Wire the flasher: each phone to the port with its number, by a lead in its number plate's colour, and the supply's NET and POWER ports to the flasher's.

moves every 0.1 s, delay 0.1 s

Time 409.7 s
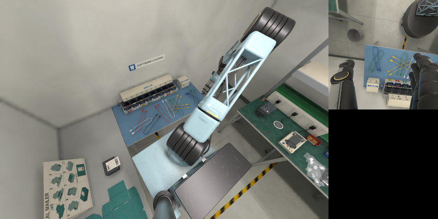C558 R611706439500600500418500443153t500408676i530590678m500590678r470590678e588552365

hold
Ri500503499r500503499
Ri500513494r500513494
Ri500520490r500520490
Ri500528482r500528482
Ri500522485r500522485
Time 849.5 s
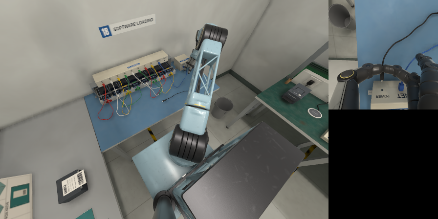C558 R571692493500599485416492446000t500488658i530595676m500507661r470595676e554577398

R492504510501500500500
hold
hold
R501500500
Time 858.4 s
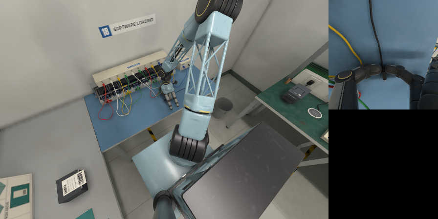C558 R504706407507599487546485412007t500484657i530625657m500514660r470625657e542538375

Rt500503501m500495500
Rt500503501m500495500
Rt500498501m500499500
Rt500502499i500499501m500494496r500498502
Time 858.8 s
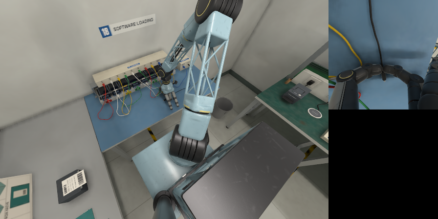C558 R504706407507599487546485412000t500486657i530625657m500509661r470625657e542538375

Ri500497502r500495504
R500502499i500497503m500494497r500494505
R500501499i500497502r500495504
R500499499i500495504r500497503
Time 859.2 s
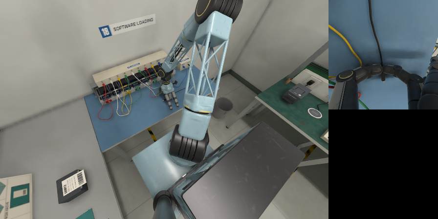C558 R504706407507599487546485412000t500486657i530622659m500508660r470620660e542538375

R500492499i500496503
R500483499i500497503r500498502
R500477500i500497502r500501499
R500476500t500503499i500496503r500501499
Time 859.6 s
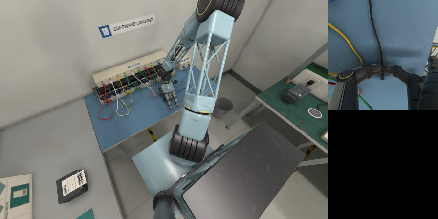C558 R504703407507599486545485412000t500486657i530618662m500507660r470618663e543536373

R499481500i500498501r500500499
R500490500i500497502
Rm500495497r500501499
Ri500497502
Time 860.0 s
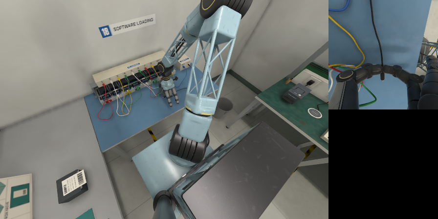C558 R504695407507599487545485412000t500486657i530615665m500507660r470614666e544531368

hold
hold
hold
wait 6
R510491501e519500494
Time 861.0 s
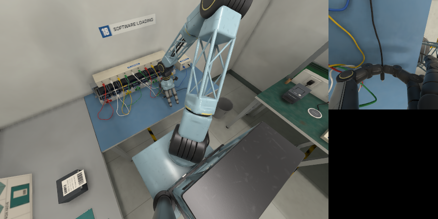C558 R504695407507599486545485412000t500486657i530612667m500507660r470613667e544531368

R522481504e530496485
R535471508e530489476
R538466513r500505496e524486472
R535466519i500501499e520489476
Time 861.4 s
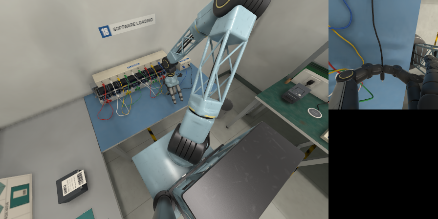C558 R514686410507599487546485412000t500486657i530612667m500507660r470613667e553529362

R531470524i500502499r500505496e526499485
R525472532i500503498r500505496e536510494
R522472540r500505496e542521503
R517473547i500502499e539528510
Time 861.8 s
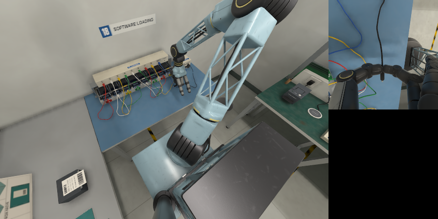C558 R526673421507599487546485412000t500486657i530614665m500507660r470615665e564528355

R512474550e532532517
R504478547500508500500i500501499e517527520
R497483541501519499500i500501499e500517519
R490489532501528499500
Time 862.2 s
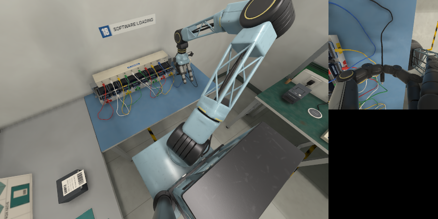C558 R530663440505599486539485409000t500486657i530616664m500507660r470617663e577539360

R487492524501533499500i500500499
R488495520501534500500
R488497518502534500500
R488499517502535500500i500501500
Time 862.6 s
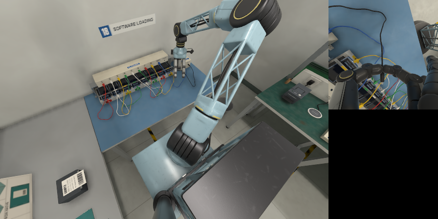C558 R525660450500599485493485401000t500486657i530615664m500507660r470617663e572541366

R488501516501535499500
R489503516501534499500
R489506517501534500500
R489508518501535500500
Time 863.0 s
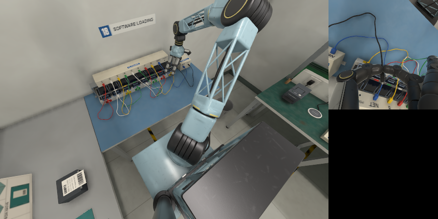C558 R521661457494599488445487417000t500486657i530617664m500507660r470617663e565540369

R487511520501534499500
R482514528501526499500e484514520
R476518536500515500500
R476518538
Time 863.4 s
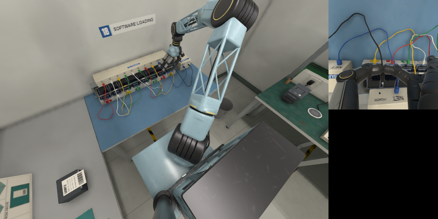C558 R514665468491599492416488448000t500486657i530617664m500507660r470617663e558543375

R478513534501501500500
R486505521
R494502509
hold
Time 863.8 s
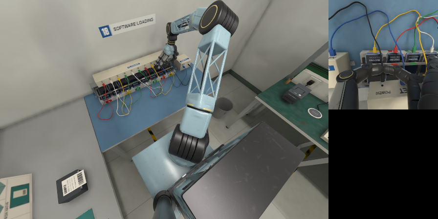C558 R506670479490599492414488450000t500486657i530617664m500507660r470617663e552554386

Ri500499500
Ri500498501
Ri500497502r500501499
R501499500i500497502
hold
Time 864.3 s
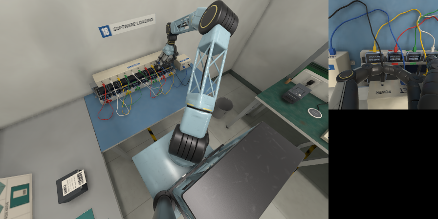C558 R506670480490599492414488450000t500486657i530615665m500507660r470617664e551554386

Rr500501499
Ri500499501
hold
hold
R499500501494499497500
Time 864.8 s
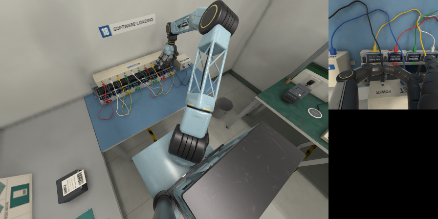C558 R506670480490599493414488450000t500486657i530612667m500507660r470614666e552554386

R499500502487498494500
R497501504484498492500
R497501503485498492500
R498500501491499495500i500501499r500505496
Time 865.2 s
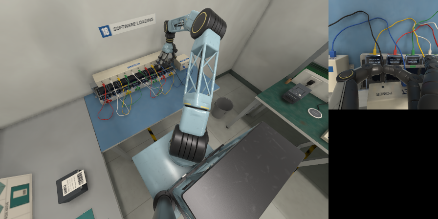C558 R506670480498597476414486450000t500486657i530612667m500507660r470613666e545562392

Ri500502498
R501499499499500499500
Ri500501499
Ri500500501
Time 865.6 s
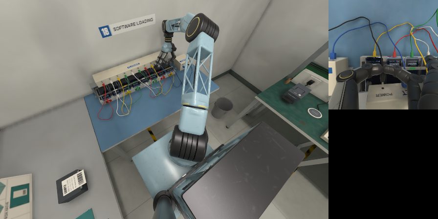C558 R506670480501596470414486450000t500486657i530613665m500507660r470615665e541567396

Ri500499501r500502498
hold
R499500502500500499500
R497499505i500499500
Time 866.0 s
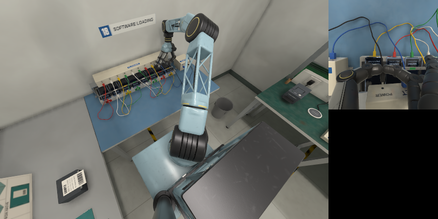C558 R506670480502596470414486450000t500486657i530612667m500507660r470613666e540567396

R495500506499500499500
R496501505
R497503504
R498502503500499500500
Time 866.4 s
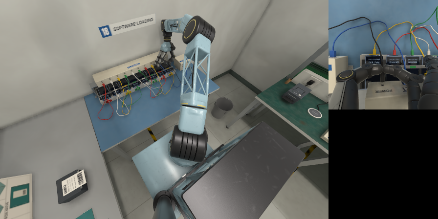C558 R505670482503595469414486450000t500486657i530611667m500507660r470613667e538570398

R497502504500497500500i500501500
R496501504500495500500i500502499r500505496
R495500504499493500500i500502499r500506495
R494500504499492499500i500502499
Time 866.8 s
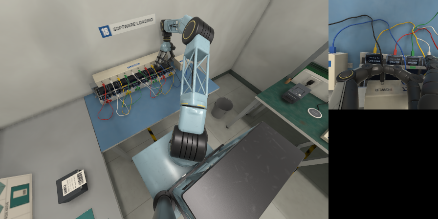C558 R504670484503595470418485445000t500486657i530613666m500507660r470613667e537571399

R494500504499492499500r500506495
R494500504500492499500t500504498i500501499m500494497
R494500504500493500500m500493496r500505496
R493499504500494500500t500505497i500499501m500492495
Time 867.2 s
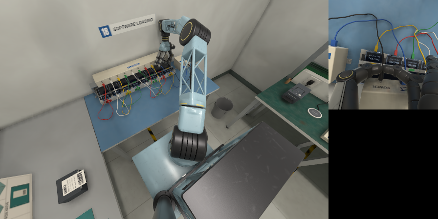C558 R503671485508595470425485436000t500485659i530614665m500507661r470614666e534573400

R494498505
Rt500507496i500498502m500491495r500502498
hold
R493498504
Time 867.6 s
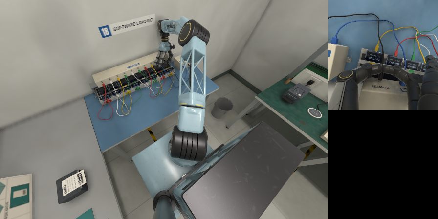C558 R503671485509595469427485433000t500485659i530614666m500507661r470614666e533574401

R493498503t500507495m500490494r500503498
R496498501t500508494m500489493
R497498500
R498499498
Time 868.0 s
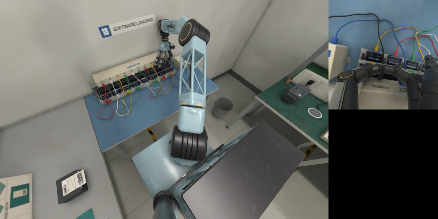C558 R503671485509595470427485434000t500485660i530613667m500507661r470615666e533574401

R498499498t500509494i500499501m500488492r500500499
hold
R499500500500499500500t500510493m500487491r500499500
R499500500t500511493i500501499m500486491r500502499
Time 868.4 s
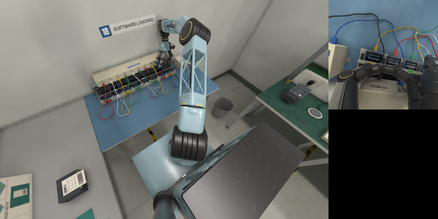C558 R503670484509595470427485433000t500485660i530612667m500507660r470611668e534572400

hold
R500499500503501503500t500512492i500501499m500485490r500503497
R501499500506503506500i500498501m500484489
R502498499509505509500t500513491i500496503r500501499
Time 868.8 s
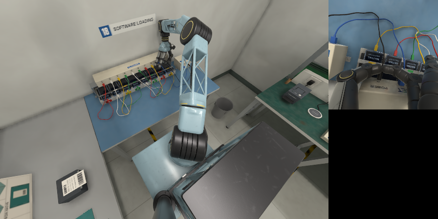C558 R503671484506596472427485433000t500485660i530613667m500507660r470610669e535571399

R501498499511506510500i500495503m500483488e534477483
R501498499509505508500i500495503m500482488r500503498
Rt500514490i500497502
R499499501501501502500t500513491i500496502m500483489r500503498
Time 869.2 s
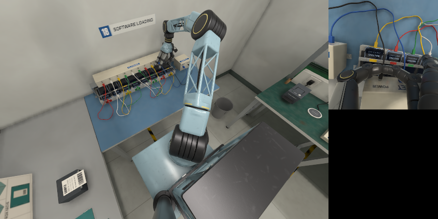C558 R503670484494599485424485437000t500487658i530607670m500504658r470608670e546563394

R498499503t500514492i500496502
R497498505t500514491m500482488r500501499
R495499505i500495502m500481488
R494499506t500515490i500495503m500481487r500500499
